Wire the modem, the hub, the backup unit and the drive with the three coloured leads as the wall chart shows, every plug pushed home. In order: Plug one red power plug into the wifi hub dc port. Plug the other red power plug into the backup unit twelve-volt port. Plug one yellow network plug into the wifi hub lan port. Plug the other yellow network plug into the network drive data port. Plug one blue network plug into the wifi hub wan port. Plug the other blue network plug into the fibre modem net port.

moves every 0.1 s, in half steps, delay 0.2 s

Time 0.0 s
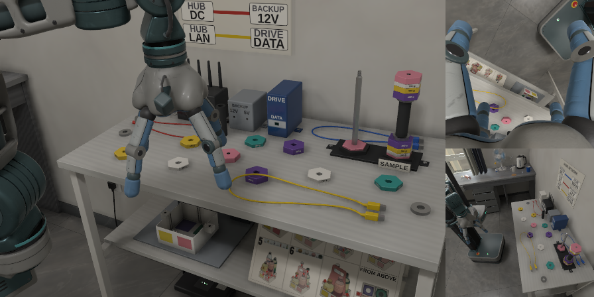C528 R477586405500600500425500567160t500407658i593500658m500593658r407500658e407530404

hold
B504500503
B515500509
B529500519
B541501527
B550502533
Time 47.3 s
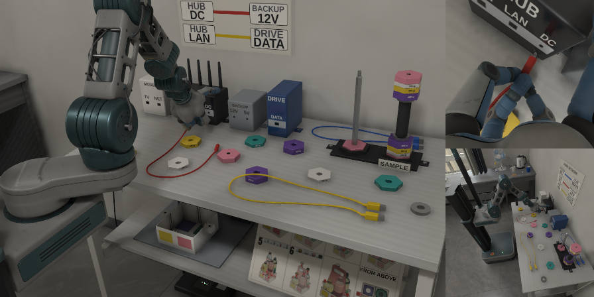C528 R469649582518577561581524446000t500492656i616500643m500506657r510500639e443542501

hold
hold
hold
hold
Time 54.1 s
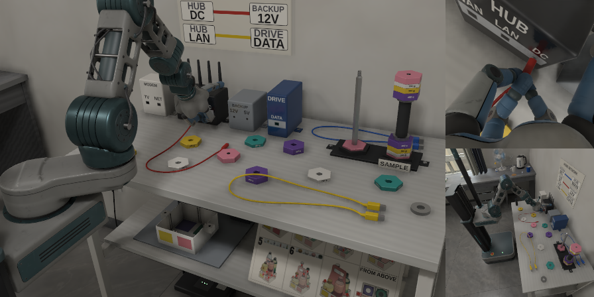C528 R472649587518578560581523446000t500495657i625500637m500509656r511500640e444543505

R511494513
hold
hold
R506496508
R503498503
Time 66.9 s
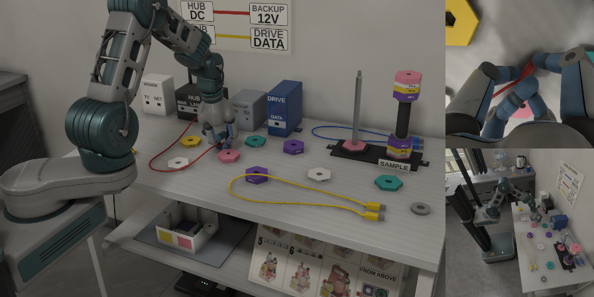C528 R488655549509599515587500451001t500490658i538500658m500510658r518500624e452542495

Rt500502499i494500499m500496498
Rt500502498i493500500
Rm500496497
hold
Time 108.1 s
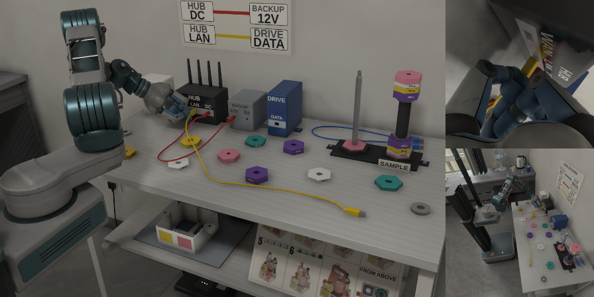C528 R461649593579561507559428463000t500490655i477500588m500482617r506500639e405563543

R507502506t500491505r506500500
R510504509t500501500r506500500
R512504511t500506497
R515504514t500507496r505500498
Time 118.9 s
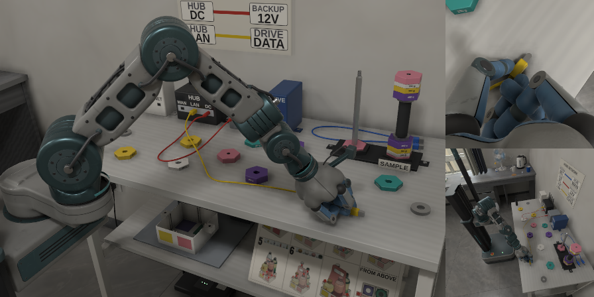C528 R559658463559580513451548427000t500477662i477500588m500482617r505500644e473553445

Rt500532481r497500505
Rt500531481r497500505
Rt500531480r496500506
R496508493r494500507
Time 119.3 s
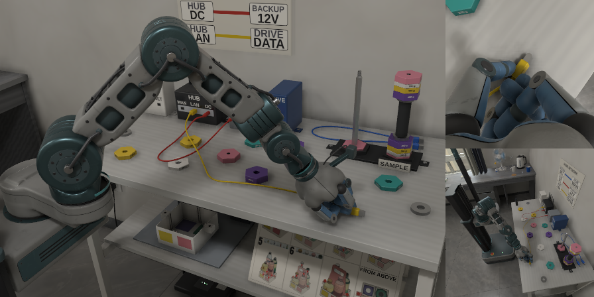C528 R559658463559580513451548427000t500480660i477500588m500482617r509500640e473553445

R495490495t500531480r492500508
R494466501495498503500t500532480r489500510
R494444515494492499500i499500509m500494485r487500511
R489438528491486496500
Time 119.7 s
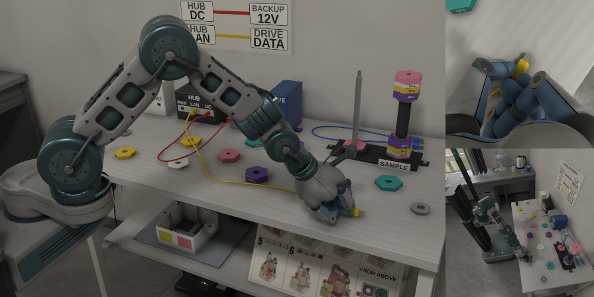C528 R559656462558581512451547427000t500481659i478500588m500482616r510500640e472552444

R484434541485480494500
R480432551480476491500
R474432559476470490500
R472436565472468489500
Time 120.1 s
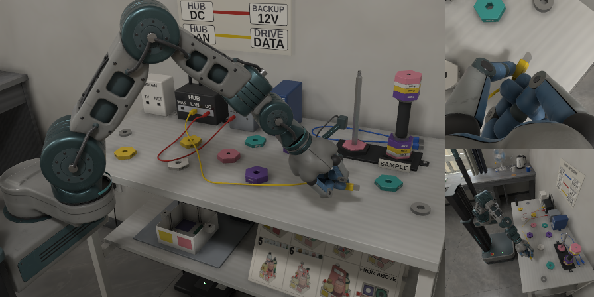C528 R556643469560579513462542417000t500481660i478500588m500482616r510500640e465545446

R472444567472468487500
R469454569472466487500
R470468565470466489500
R470480565470468489500
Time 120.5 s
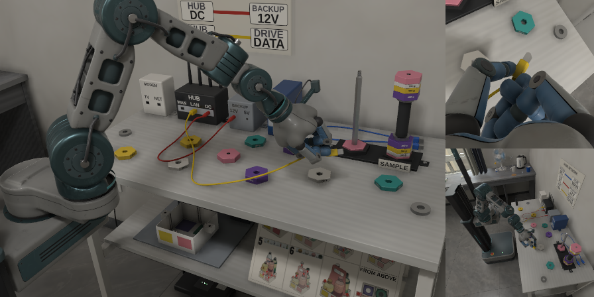C528 R548628484565575512490524403000t500481660i478500588m500482616r510500640e453537453

R470490565470470489500
R468494564470470487500e486502532
R468496564470470487500
R469498562468470488500
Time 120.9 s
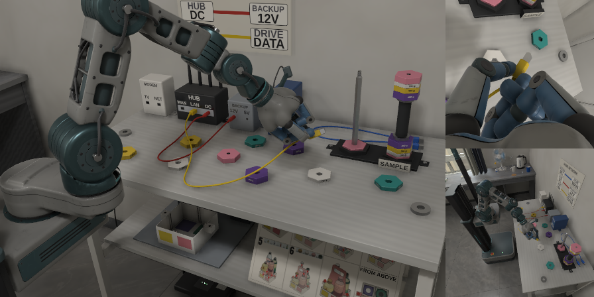C528 R542625497568572511512504401000t500481660i478500588m500482616r510500640e449536458

R470500567468470488500
R470504567468470488500
R470508567468472488500
R471512569468472488500
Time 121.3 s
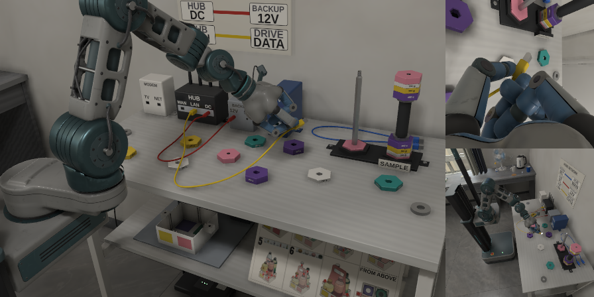C528 R536625511572568511534479408000t500481660i478500588m500482616r510500640e447536466

R471520569466472488500
R473526570466472488500
R473532572466472488500
R475538572468474488500
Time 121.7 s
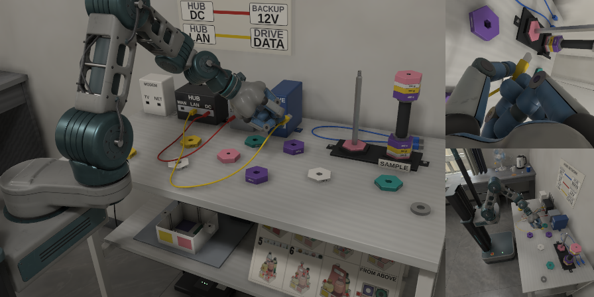C528 R529628525576564511549454426000t500481660i478500588m500482616r510500640e446538479

R478538567470478489500
R483538562474480490500
R489536557477484493500
R494532550483488494500
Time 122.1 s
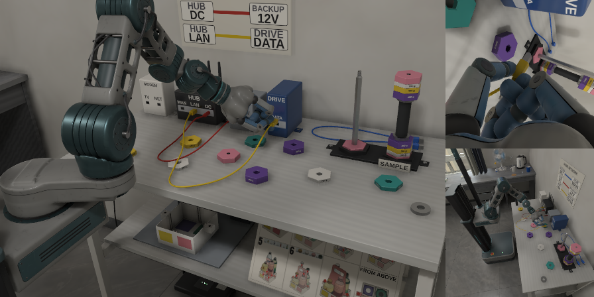C528 R524636540580560510556435449000t500481660i478500588m500482616r510500640e445545496

R500530543489492495500
R506528536493494496500e504534534
R511526531
R512524526
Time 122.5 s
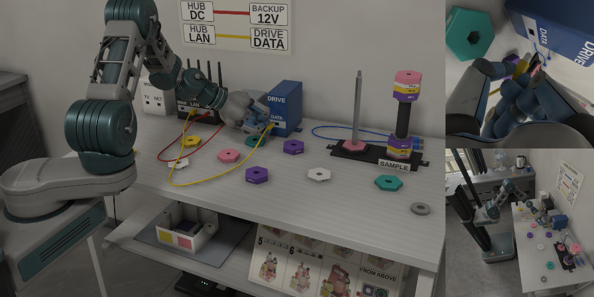C528 R523643551581557510556427462000t500481660i478500588m500482616r510500640e445552509

R506514516
hold
R500498498
hold
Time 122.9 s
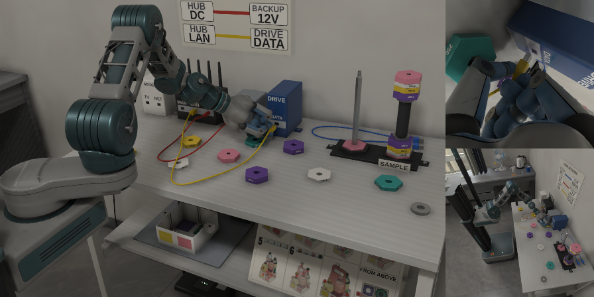C528 R525647555582557510556426463000t500481660i478500588m500482616r510500640e447558514

hold
R501502502505496497500
R503502505512494495500
R503504505514494495500
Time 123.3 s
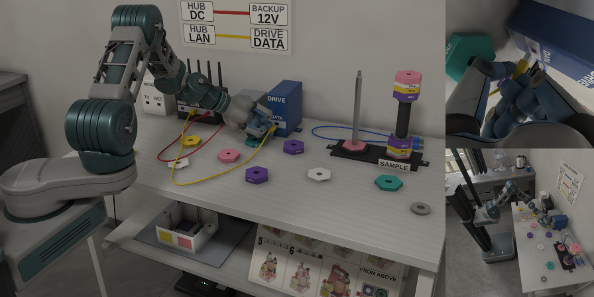C528 R525647555582557511556426462000t500481660i478500588m500482616r510500640e447558514

R503502505511496496500
R503502507
R505502505
R504500507
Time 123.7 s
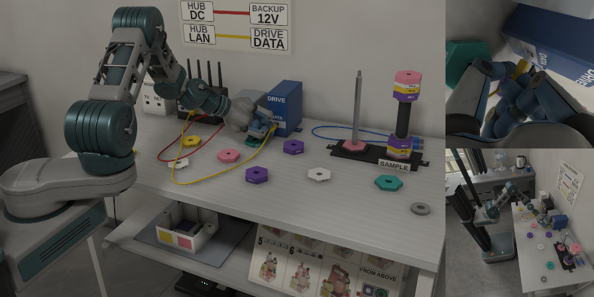C528 R526647557583553518555428458000t500481660i478500588m500482616r510500640e447559513

R506500510500498500500
R505500512
R505500515
R505498515
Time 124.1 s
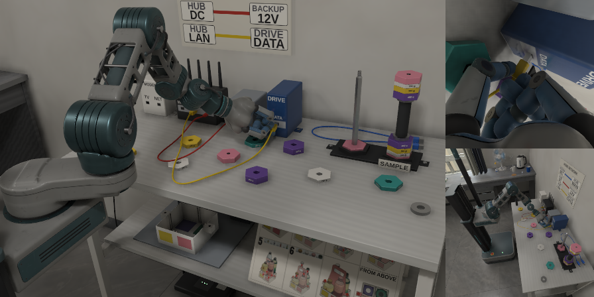C528 R527648557583553518555428459000t500481659i478500588m500482616r510500639e448559513

hold
hold
hold
hold
hold
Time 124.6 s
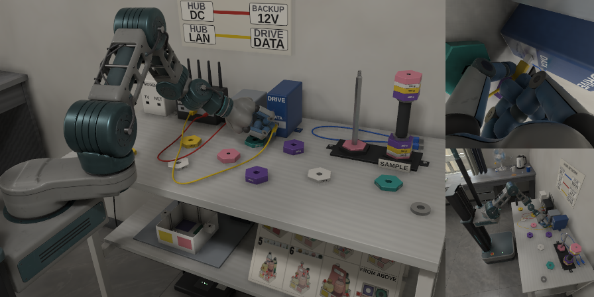C528 R527648557583553518556428459000t500481659i478500587m500482616r510500639e448559514

hold
hold
hold
hold
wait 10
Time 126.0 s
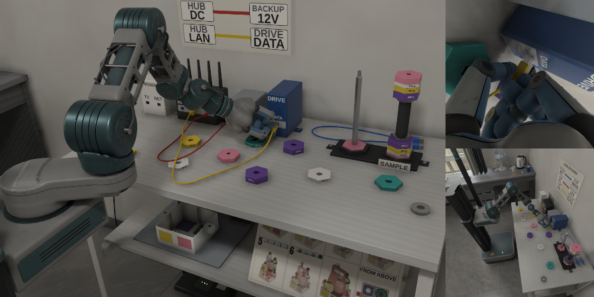C528 R527648557583553518556428459000t500482659i478500587m500482616r510500639e448559514

R502496509
R499498504
R498498500
R499498494
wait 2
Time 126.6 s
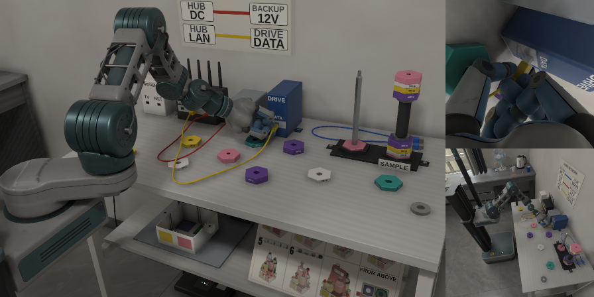C528 R527648557583553519556428459000t500482659i478500587m500482616r511500639e448559514

hold
R500500500496504501500
R500500502493506504500
R499500506
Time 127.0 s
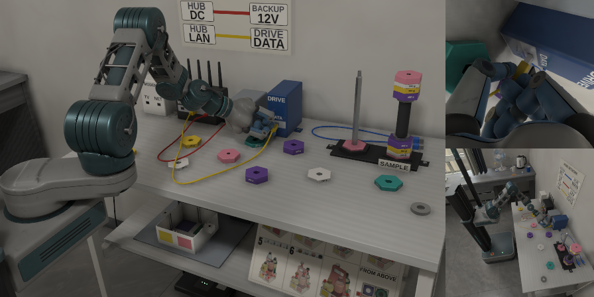C528 R527648557583553519556428459000t500482659i478500587m500482616r511500639e448559513

R501500506498502501500
R503500507
R504500509
R504500511
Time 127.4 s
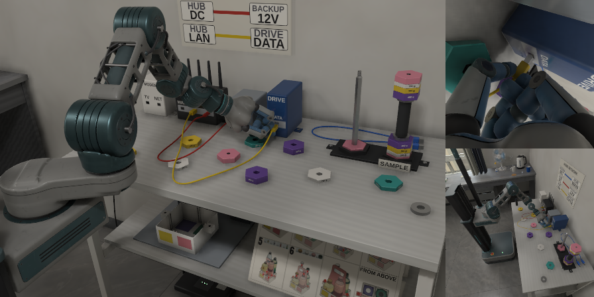C528 R527648557582555514556427460000t500482659i478500587m500482616r511500639e448559515

hold
hold
R504500507
hold
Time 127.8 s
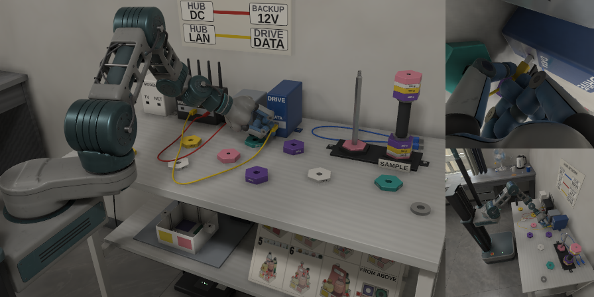C528 R527648557582555514556427460000t500482659i478500587m500482616r511500639e448559515

R505500505
hold
R501500502
R498500500
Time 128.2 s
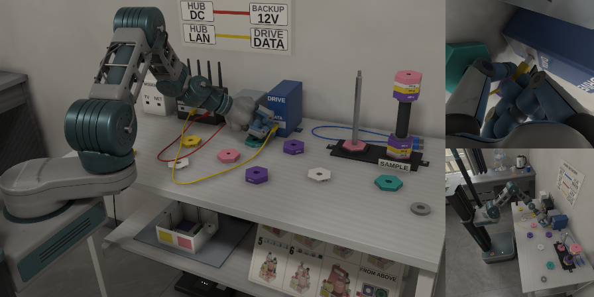C528 R527648557582555514556427460000t500482659i478500587m500482616r511500639e448559515

R497502497
R494502499
hold
R496500501
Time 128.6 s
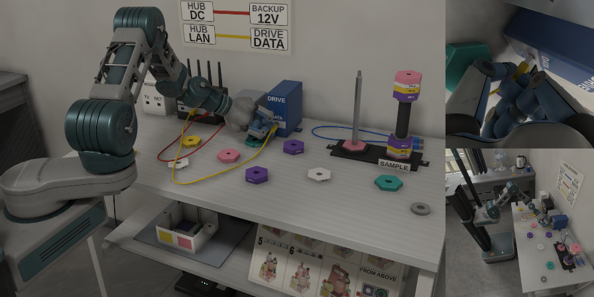C528 R526648557582555514556427460000t500482659i478500587m500482616r511500639e448559515

hold
hold
hold
R502500500
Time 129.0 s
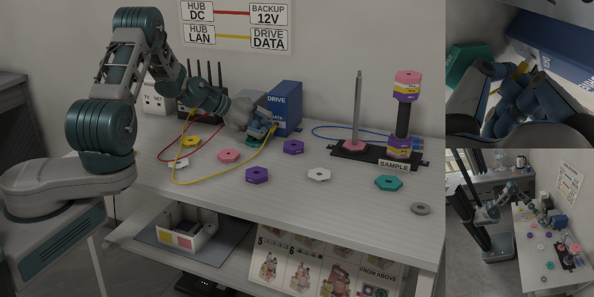C528 R525649557582555514556427460000t500482659i478500587m500482615r511500639e447559515

hold
R501498504
R503498507
R504500507
R504500509
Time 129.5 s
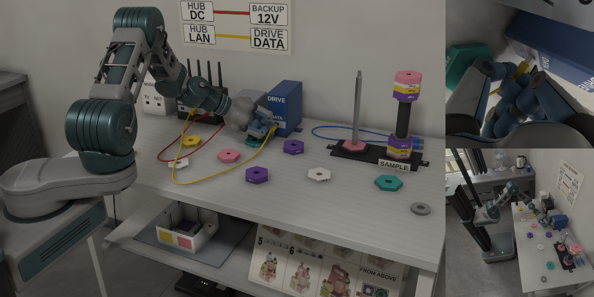C528 R526648557582555514556427460000t500482659i478500587m500482615r511500639e447559515

hold
hold
hold
hold
hold
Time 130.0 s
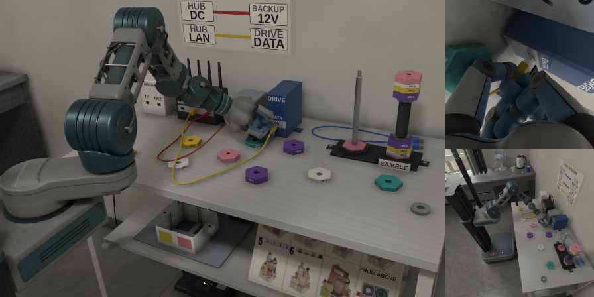C528 R526648557582555514556427460000t500482659i478500587m500482615r511500639e448559516

hold
hold
hold
R502500509
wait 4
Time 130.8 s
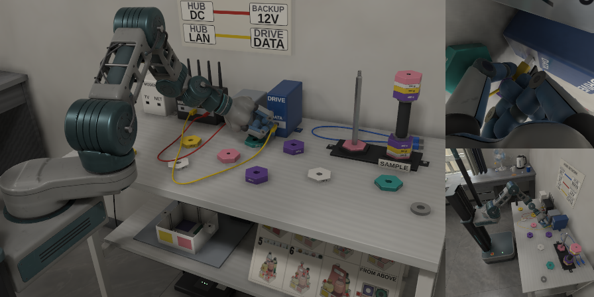C528 R526648557582555514556427460000t500483659i478500587m500482615r511500639e448559516

hold
hold
hold
hold
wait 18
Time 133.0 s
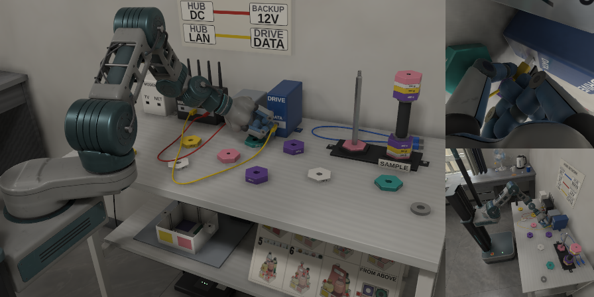C528 R526649557582555514556427460000t500483659i478500587m500482615r511500639e448559516

hold
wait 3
R500498502
R500500500
R499500498
